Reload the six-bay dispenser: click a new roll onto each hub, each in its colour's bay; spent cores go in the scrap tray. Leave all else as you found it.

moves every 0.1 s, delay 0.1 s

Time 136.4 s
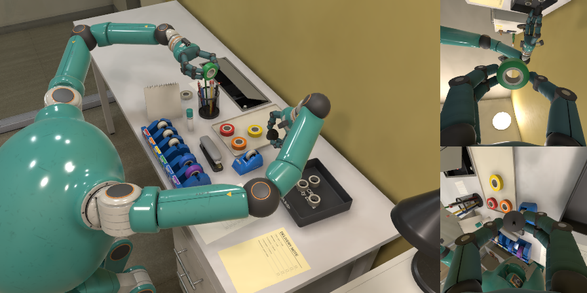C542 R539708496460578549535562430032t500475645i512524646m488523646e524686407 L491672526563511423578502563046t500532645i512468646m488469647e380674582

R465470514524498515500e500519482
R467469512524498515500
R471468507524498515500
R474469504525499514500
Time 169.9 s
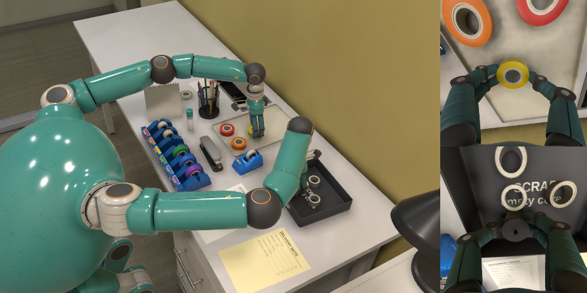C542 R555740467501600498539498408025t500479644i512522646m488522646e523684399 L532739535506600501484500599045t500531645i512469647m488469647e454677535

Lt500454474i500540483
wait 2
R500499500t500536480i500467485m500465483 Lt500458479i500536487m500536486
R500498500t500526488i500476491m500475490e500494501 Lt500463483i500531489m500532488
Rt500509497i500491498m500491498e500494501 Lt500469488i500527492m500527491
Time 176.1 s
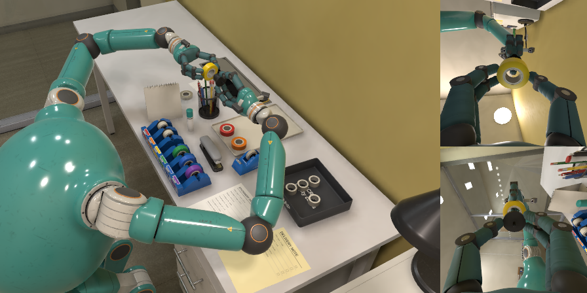C542 R500673512438488578491599508032t500475645i512524646m488524647e521711400 L491671525563506422578502563046t500532646i512469647m488469647e381683583

hold
R500500500
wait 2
L503500497
L505501494
L508502491500501500500
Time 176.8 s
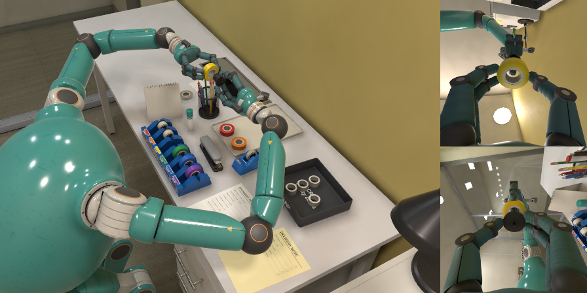C542 R500673512438488578491599508032t500475645i512524646m488524647e521711400 L492671525563506422578502563046t500532646i512469647m488469647e382683583

L510502490
L509501490
L507501491
L505501493
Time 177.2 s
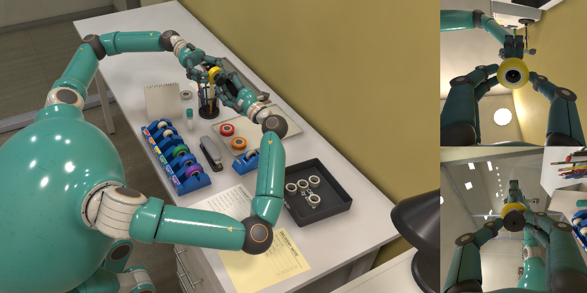C542 R500673512438488578491599508032t500475645i512524646m488524647e521711400 L495672520562506422578502562046t500532646i512469647m488469647e387684583

L504500496
L502500498
hold
hold
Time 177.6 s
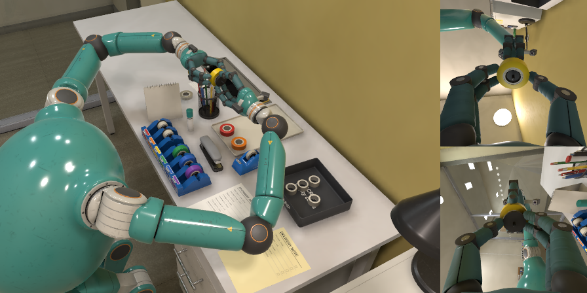C542 R500673512438488578491599508032t500475645i512524646m488524647e521711400 L497672519562506422578502562046t500532646i512469647m488469647e389684583

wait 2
Rt500505499i500497499m500496499 Lt500471489i500523493m500523493
Rt500501500i500499500m500499500 Lt500457479i500535487m500535487
Rt500498500i500501500m500501500 Lt500452474i500539484m500539484
Rt500497500i500503500m500503500
Rt500496500i500504500m500504500 Lm500540483
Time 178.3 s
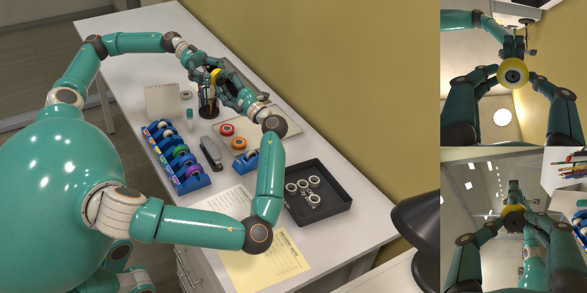C542 R500673512438488578491599508034t500474646i512525646m488525647e521711400 L497672519562506422578502562044t500531645i512469646m488469647e389684583

Rt500493500i500508500m500509500 Li500540484
Rt500487500i500513500m500514500
hold
hold
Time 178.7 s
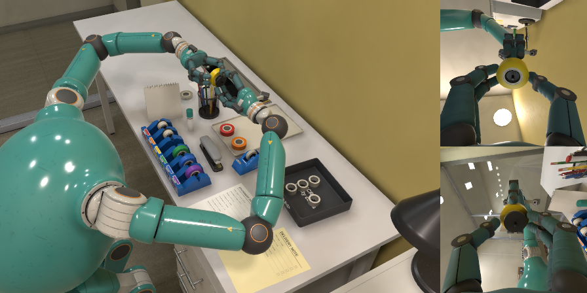C542 R500673512438488578491599508049t500466646i512532646m488533647e521711400 L497672519562506422578502562044t500531645i512469646m488469647e389684583

hold
Rm500501500
hold
R502500498
R505500494
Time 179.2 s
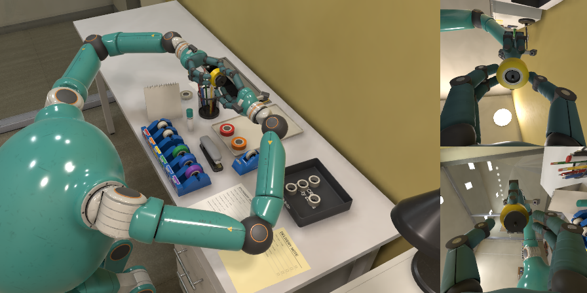C542 R500673512438488578491599508063t500459646i512539646m488540647e521711400 L497672519562506422578502562044t500531645i512469646m488469647e389684583

R507495491
R506486491
R504479495
R501478500
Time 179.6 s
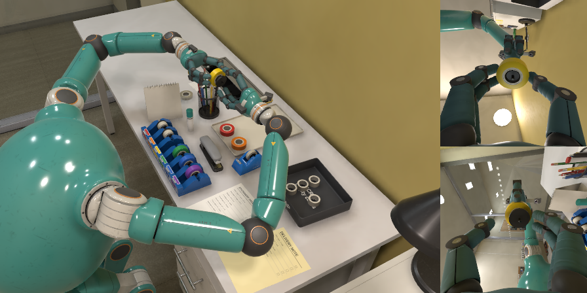C542 R503670509438488578491599508064t500459646i512539646m488540647e521709398 L497672519562506422578502562044t500531645i512469646m488469647e389684583

R497483504
R494491507
R493497509
R493499509
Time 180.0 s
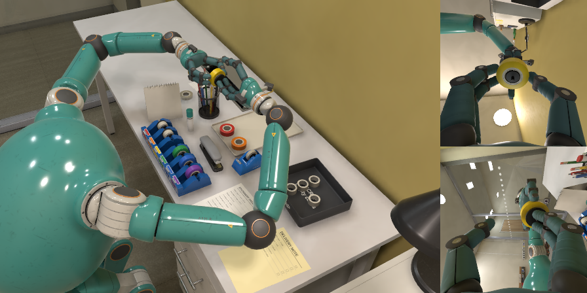C542 R502663510438489578491599508064t500459646i512539646m488540647e522705401 L497672519562506422578502562044t500531645i512469646m488469646e389684583

R492499510
R490498511
R489498512i500501501
R489498511
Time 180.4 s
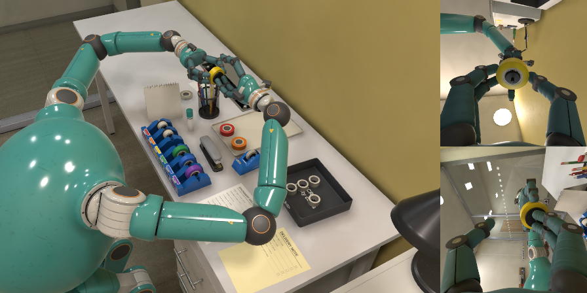C542 R501663513438490578492599506063t500459646i512539646m488539646e523704402 L496672520562506422578502562044t500530645i512469646m488469646e388684583

R489499510i500502502
Rm500501502
hold
Ri500503502m500502503
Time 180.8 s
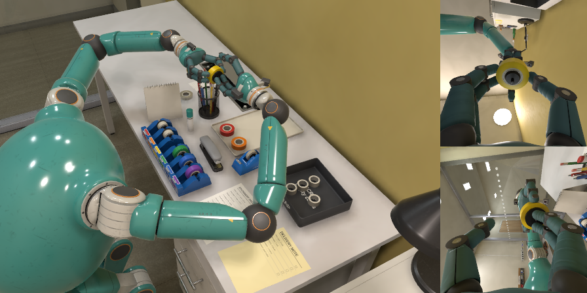C542 R500663514438492578493600505063t500459646i512539646m488539645e523703403 L496672521562506422578502562044t500530645i512469646m488470646e387684583

hold
R492499505
R495500501
R499503497i500503501
R503508492
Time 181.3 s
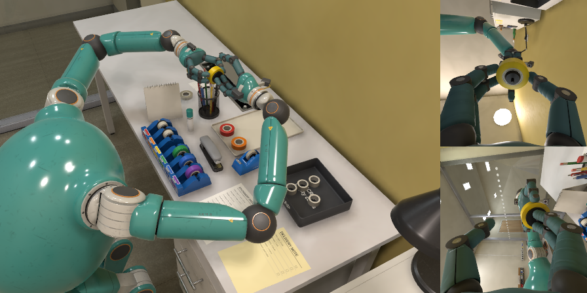C542 R501663513438492578493600505064t500459646i512540647m488541647e523703403 L496672521562506422578502562044t500530645i512469646m488470646e387684583

R503516493
R500524499i500499499
R496523505t500501500i500500499m500500499
R492514511t500507499i500496499m500495498
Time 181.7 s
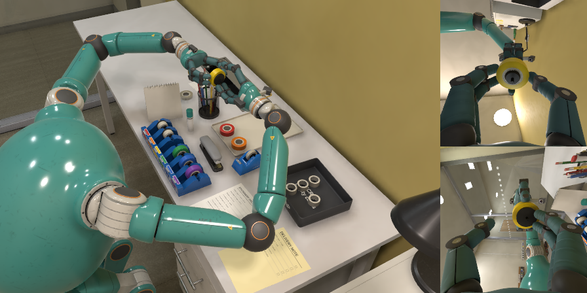C542 R502669511438489578492599507066t500459646i512542648m488541648e522709400 L497672518562506422578502562044t500531645i512469646m488470646e389684583

R490506512t500502500m500498499
R492501509t500506499i500495499m500496499
R496499505t500511498i500490499m500491499
R498500503t500507500i500493500m500493500
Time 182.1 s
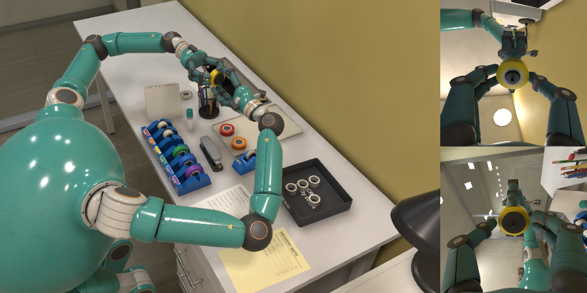C542 R498673515438488578491599508058t500463645i512538646m488538647e521711403 L497672519562506422578502562044t500531645i512469646m488470646e389684583

Rt500504501i500488500m500488500
Rt500503500i500498500m500497500
Rt500513497i500493499m500493499
Rt500523493i500488497m500488497
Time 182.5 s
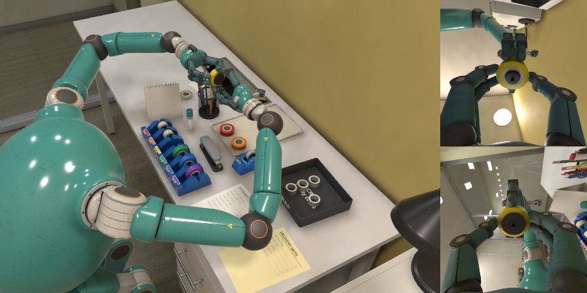C542 R498673516438488578491599508048t500466646i512531647m488531647e521711403 L497672519562506422578502562044t500531645i512469646m488470646e389684583

Rt500523493i500486496m500486496
Rt500523493i500483496m500483496
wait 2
Lt500474491i500521494m500521494
Lt500499500i500501500m500501500
Lt500501500i500499500m500499500
Lt500502500i500498500m500498500
Lt500503500i500497500m500497500
Lt500507500i500493500m500492500
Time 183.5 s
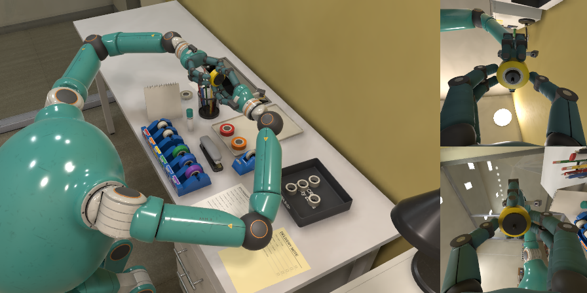C542 R498673516438488578491599508046t500469645i512532646m488532646e521711403 L497672519562506422578502562049t500534645i512466647m488467647e389684583

Lt500512500i500489500m500490500
R500499500 Lt500509500i500492500
Lt500504500i500496500
hold
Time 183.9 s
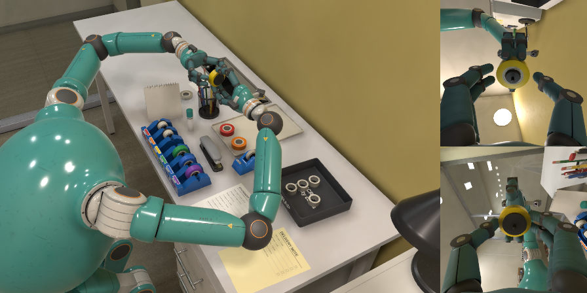C542 R497673516438489578491599508046t500469645i512532646m488532646e521711404 L497672519562506422578502562068t500543645i512457647m488459647e389684583

R500499500499500499500 L500500500501500501500
R500498500495500496500e504483497 L500499500504500504500
R500497500490499492500 L500497499510501508500
R499495500484499487500 L500496498517501513500
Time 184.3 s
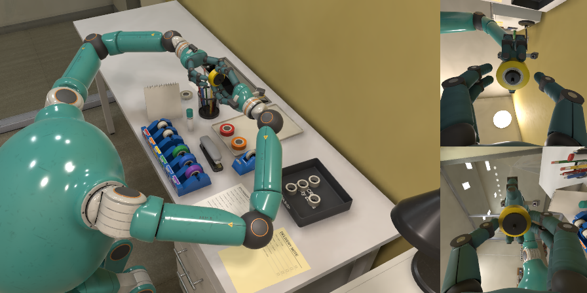C542 R497673516438493578494600505046t500469645i512532646m488532646e522708403 L497672519562509422578502562070t500544645i512457647m488457647e389682583

R499495500480499484500 L500496498522500518500
R500495500479499484500 L501496498524500520500
R500497500483500487500 L502496498525500520500
R501498500490500492500 L502496497526500521500
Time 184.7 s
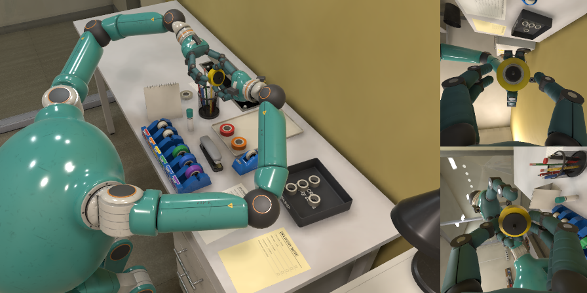C542 R497672516438527574516596478046t500469645i512532646m488532646e524688405 L497671518554546430579502562070t500544645i512457647m488457647e396666579

R501499500495500496500 L502496496526500521500e536461472
L502496496525500520500e536464468
L501497497520500516500t500496500i500502500m500502500e531472470
L501499497514501511500t500485499i500511499m500511499
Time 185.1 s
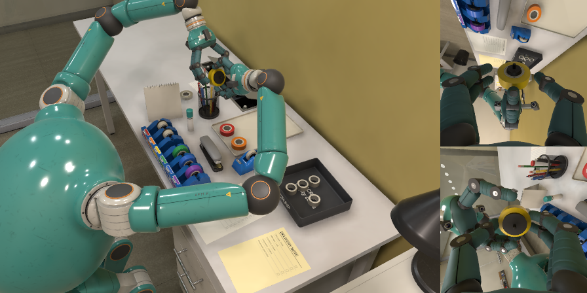C542 R498671516441539571523592468046t500469645i512532646m488532646e523682408 L497671518534582455578502563070t500544645i512457647m488457647e411650567

L501500498508501506500t500496500i500503500m500503500
L500500499503500503500t500485498i500513499m500513499
Lt500506501i500497501m500497501
Lt500507501i500497500
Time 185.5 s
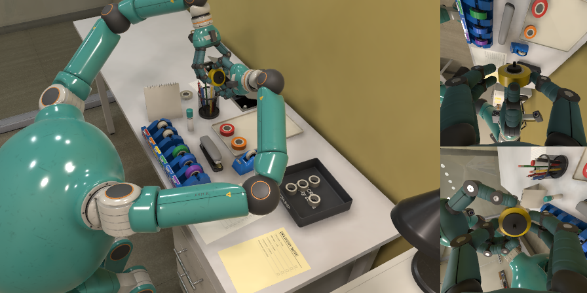C542 R497671516441539571523592468046t500469645i512532646m488532646e523682408 L497670517524591467578502563054t500535645i512464646m488464646e417645560

Lt500509501i500494500
Lt500504500i500497500m500497500
Lt500500499i500499500
Lt500499500
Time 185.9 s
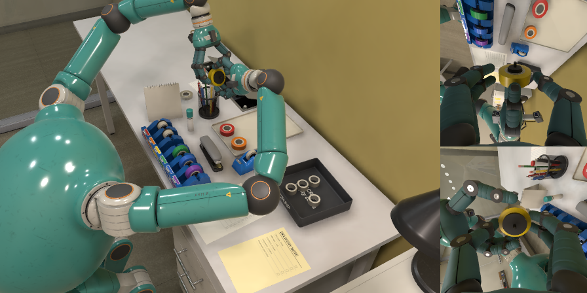C542 R497671516441539571523592468046t500469645i512532646m488532647e523682408 L497670517524591467578502563064t500542645i512460647m488460647e418645560

Lt500499500
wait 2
L501500501501499501500t500492500i500508500m500508500
L502501502501498502500t500495500i500505500m500505500
Lt500495500i500505500m500505500
Lt500495500i500505500m500505500
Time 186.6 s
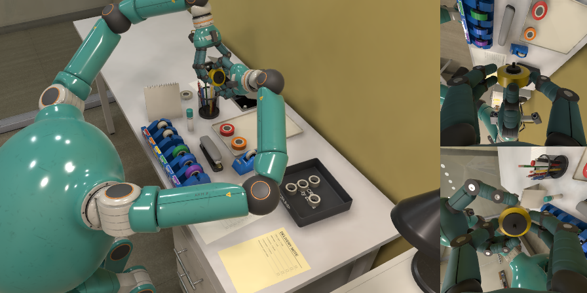C542 R497671516441539571523592468046t500469645i512532646m488532647e523682408 L498671517523592468577503564054t500536646i512465647m488465647e418645560

Lt500495500m500505500
Lt500495500i500499500m500501500
Lt500496499i500503499m500504499
Lt500491498i500508499m500508498
Lt500487497i500512498m500512498
Lm500511498
Lt500486497i500512498m500512498
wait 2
B498497503
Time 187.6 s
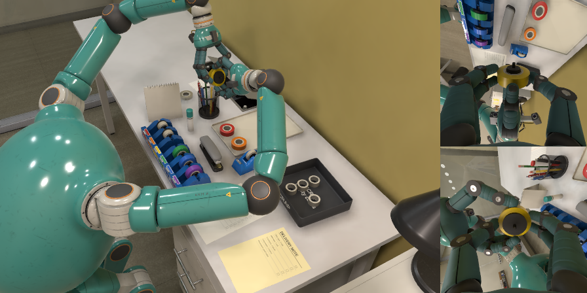C542 R497671516441539571523592468046t500469645i512532646m488532647e523682408 L498671517523592468577503564048t500532645i512467647m488467647e418645560

B494491513
B489483526
R499499498 B485476536
B484473539
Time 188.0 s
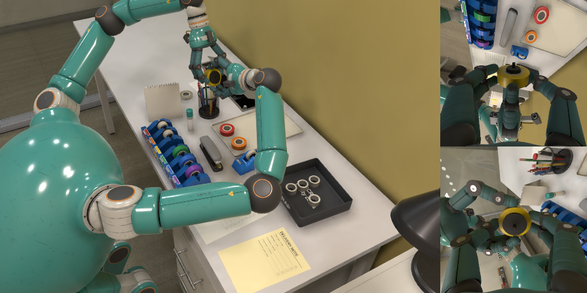C542 R493672516437539567525592470046t500469645i512532646m488532647e524682409 L493671518525592470573503568048t500532645i512467647m488467647e413645556

B486476536
B489483527
B495492513
hold
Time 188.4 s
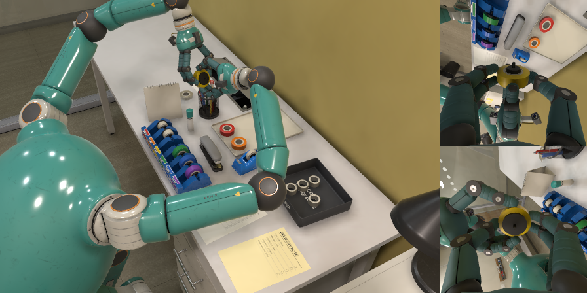C542 R485671514431539561528592472046t500469645i512532646m488532647e527682411 L485671516527592472566503575048t500532645i512467647m488467647e401645546

hold
hold
hold
hold
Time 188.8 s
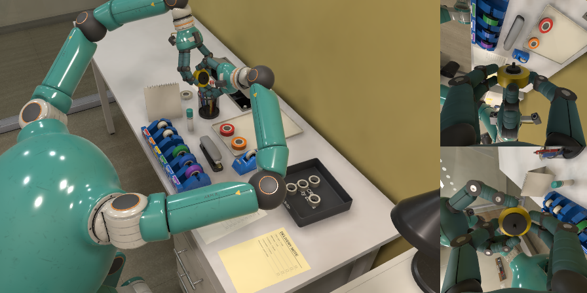C542 R486671515431539561528592472046t500469645i512532646m488532647e527682411 L486671516527592472566503575048t500532645i512467647m488467647e401645546

hold
Rt500519495i500486497m500486497
Rt500508498i500494499m500494499
Rt500499500i500501500m500501500
R500500500t500498500i500502500m500502500
Rt500497500i500503500m500503500
Rt500496500i500504500m500504500
Rt500495500i500504500m500504500
hold
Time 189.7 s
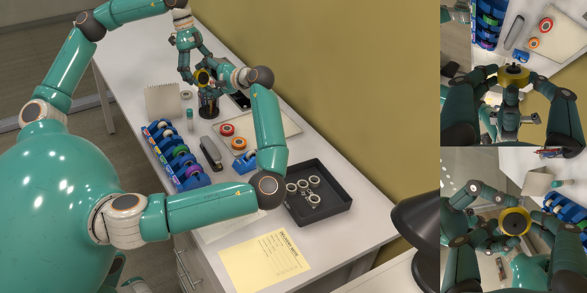C542 R486671515431539561528592472053t500465645i512536646m488535647e527682411 L486671516527592472566503575048t500532645i512467647m488467647e401645546

Ri500501500
R503498497t500499501 L498501501
R507496494t500499501 L496502503500501500500
R514494488 L494505504502506498500
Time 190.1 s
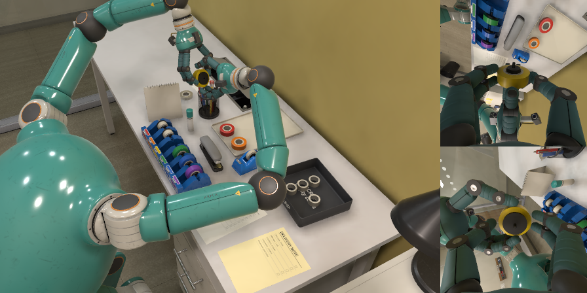C542 R486671514431539561528592472059t500462645i512538646m488538647e527682411 L485671516527592472566503575048t500532645i512467647m488467647e401645546

R519492483500500499500t500503500i500498500m500497500 L491510503506513496500
R518492483t500505500i500495500m500495500 L490514501510522494500
R513495488t500505500 L491517498512530493500
R507498494t500501500i500499500m500499500 L492518497514535492500
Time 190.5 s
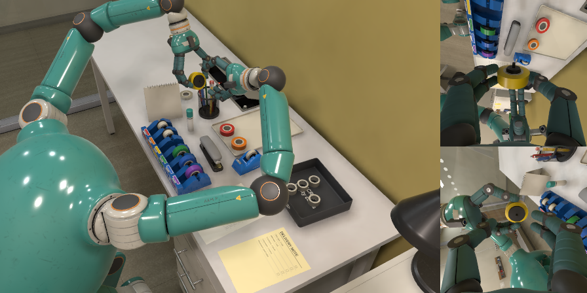C542 R493668508432540561528592472056t500463646i512536646m488536647e528681406 L482675517527593475579493560048t500532645i512467647m488467647e397648549

R502499498t500508498i500495499m500494499 L492518497515536492500
Rt500503500i500498500m500498500 L491518497515537493500e496507505
R500500500t500510498i500493499m500492499 L491518497514537494500e496505504
Rt500498501i500500501m500501501 L492518496514537494500
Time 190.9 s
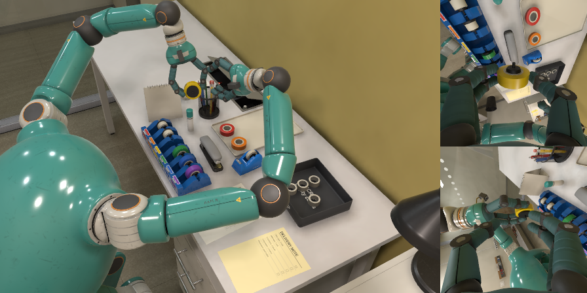C542 R495667506432540561528592472045t500469645i512532646m488531646e528681405 L478683516526595481597475507048t500532645i512467647m488467647e396652552

L492517496514537494500
L491518496514537495500
Rt500497500m500501500 L491517497514537496500
L492517497514538497500
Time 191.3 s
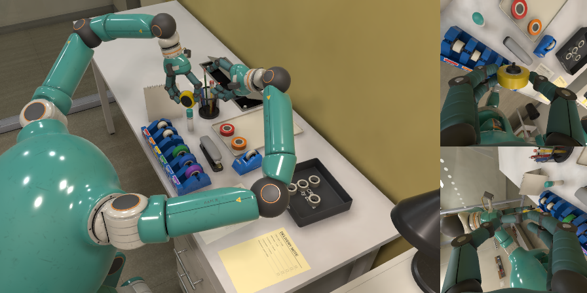C542 R495667506432540561528592472046t500468646i512531647m488532647e528681405 L474691515525596487582472450048t500532645i512467647m488467647e395655554

L492517497514538497500e499506503
L491518496514538498500e500505502
L491517496514538499500e500505502
L491517496513538500500
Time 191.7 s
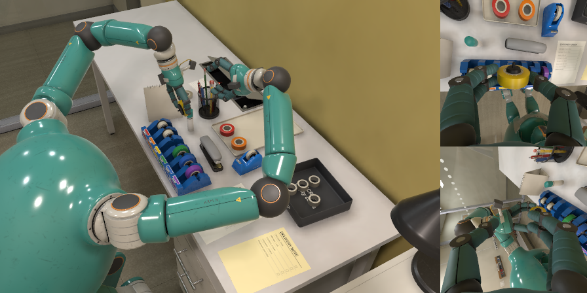C542 R495667506432540561528592472048t500467645i512532647m488532647e528681405 L471699514523597494539485409048t500532645i512467647m488467647e394658556

L491516497513538500500
L491516497513538500500
L491516497513538501500
L492516496513538502500e501503501
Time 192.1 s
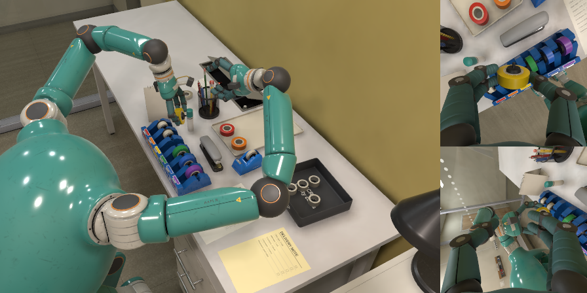C542 R495667506432540561528592472048t500467645i512532647m488532647e528681405 L467706512522598501482505402048t500532645i512467647m488467647e395662557

L492516496513538503500
L491516496513537503500
L491517497511534503500
L494520498509527503500
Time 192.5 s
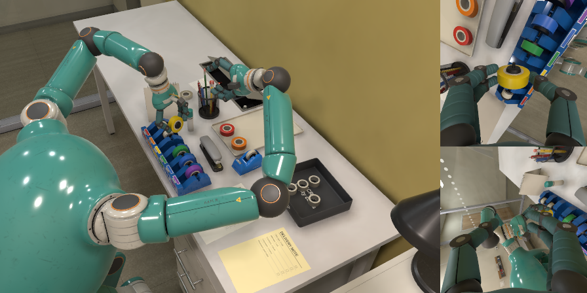C542 R495667506432540561528592472048t500467645i512532647m488532647e528681405 L463713511521597508432521430048t500532645i512467647m488467647e396664557

L496522498506518503500
L498519499503509502500
L499513500
L500507500
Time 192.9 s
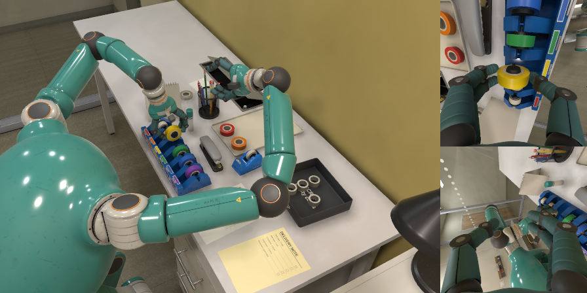C542 R495667506432540561528592472048t500467645i512532647m488532647e528681405 L461722510520597512414523455048t500532645i512467647m488467647e397668558

hold
L500500500
hold
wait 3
L500504500
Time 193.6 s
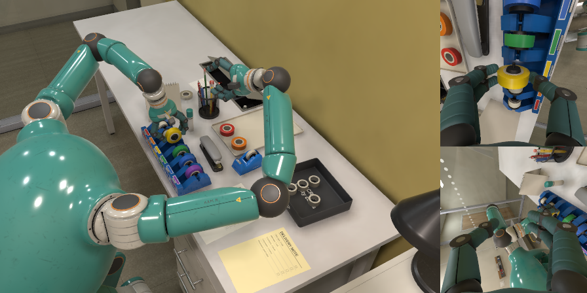C542 R495667506432540561528592472048t500467645i512532647m488532647e528681405 L461724510520597512414523455048t500532645i512467647m488467647e397669558

L501508499499500499500
L500510499e499501500
L499511500e499503501
L500512500e500507502
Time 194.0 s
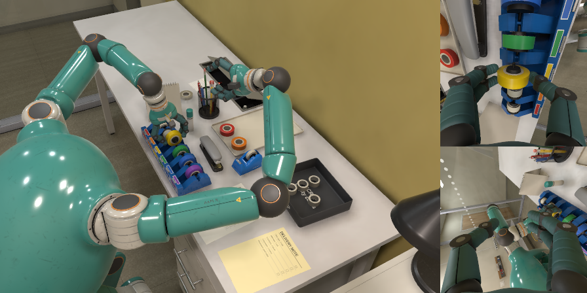C542 R495668507432540561528592472048t500467645i512532647m488532647e528681405 L461727510521597511414524455048t500532645i512467647m488467647e397670559

L500513500e501506501
L500511500
L501508500
L500505500
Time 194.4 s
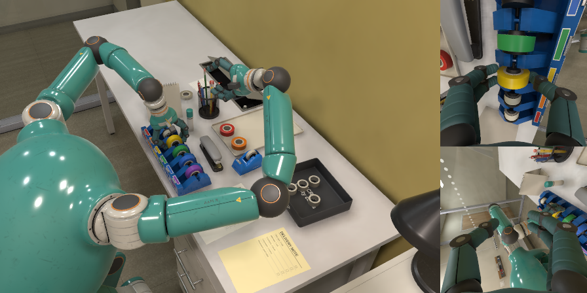C542 R495667506432540561528592472048t500467645i512532647m488532647e528681405 L461732510521597511414524455048t500532645i512467647m488467647e397673559

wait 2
Lt500490498i500509499m500508499
Lt500497500i500503500m500503500
Lt500501500i500499500m500499500
Lt500502500i500498500m500498500
Lt500503500i500497500m500497500
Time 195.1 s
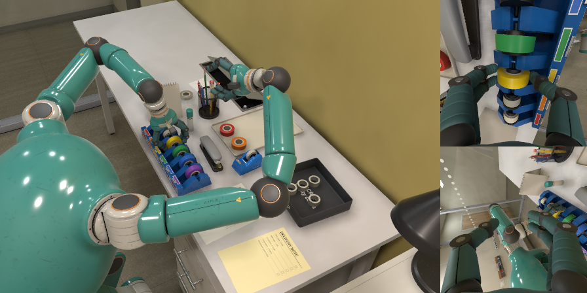C542 R495667506432540561528592472048t500467645i512532647m488532647e528681405 L461733510521597511414524455051t500534646i512466647m488466647e397674559

Lt500503500i500497500m500497500
hold
Li500499500
hold
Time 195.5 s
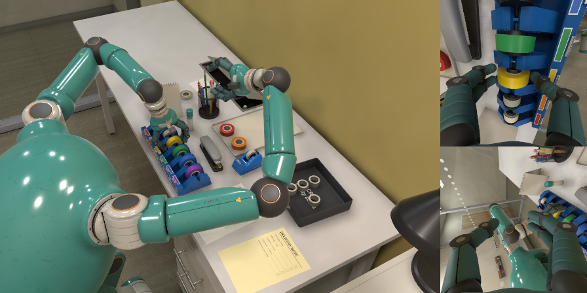C542 R495667506432540561528592472048t500467645i512532647m488532647e528681405 L461733510521597511414524455057t500537646i512463647m488463647e397674559

L499497500
L499492500
L497483501
L495477503t500495500i500504500m500505500
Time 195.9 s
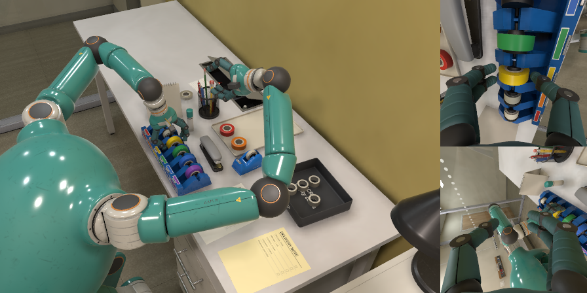C542 R495667506432540561528592472048t500467645i512532647m488532647e528681405 L460731510521597511414524455057t500537646i512463647m488463647e397673559

L490477510501500498500i500505500
L484482517502500496500i500505500m500505500
L482492519503500495500t500496499i500503499m500503499
L484501518504500495500t500499500i500501500
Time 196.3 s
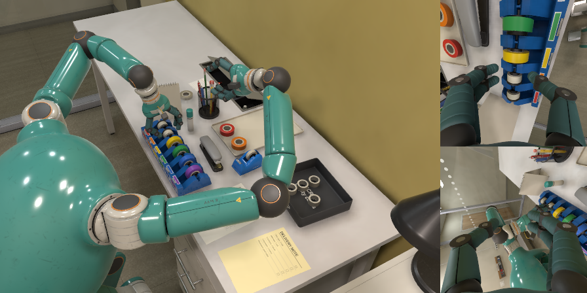C542 R495667506432540561528592472048t500467645i512532647m488532647e528681405 L455722515525596513415528456048t500533646i512468647m488468647e389669560

L489505514503501496500i500501500m500501500
L495505508
L499503503
hold
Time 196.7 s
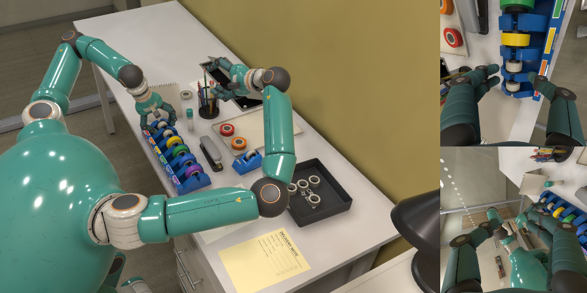C542 R495667506432540561528592472048t500467645i512532647m488532647e528681405 L452723520530594516416534457046t500532646i512469647m488469647e378670562

hold
hold
hold
L502505501
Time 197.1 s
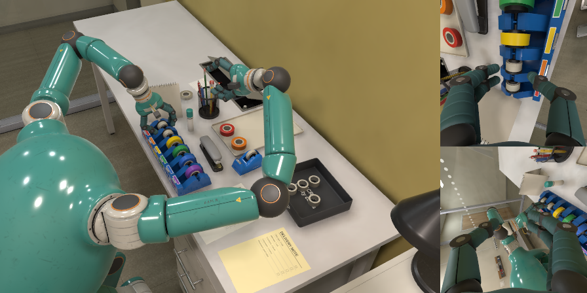C542 R495667506432540561528592472048t500467645i512532647m488532647e528681405 L452723521530594516416534457046t500532646i512469647m488469647e378670562

L503511502500499500500
L505517503e504506501
L506519503e504505501
L505516502e504506501
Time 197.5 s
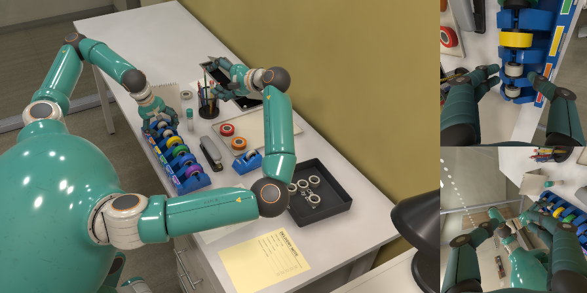C542 R495667506432540561528592472048t500467645i512532647m488532647e528681405 L453729521529594516416533457046t500532646i512469647m488469647e380672562

L503510502t500495500i500504500m500505500
L502505501t500487500i500512500m500512500
L501502500t500487500i500512500m500513500
L500501500t500488500i500512500m500513500
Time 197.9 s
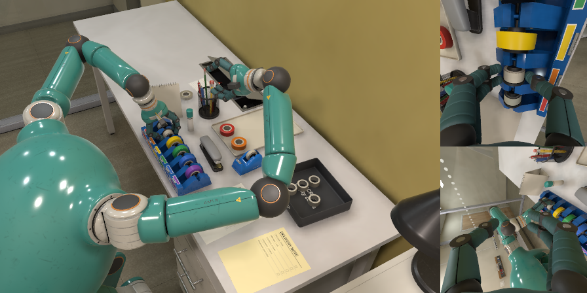C542 R495667507432540561528592472048t500467645i512532647m488532647e528681405 L455733522529594516416533457034t500526646i512475647m488474647e381674563

L500501500t500495498i500502499m500504498
Lt500489495i500506497m500509496
Lt500482492i500511495m500514494
Lt500481493i500513496m500515495
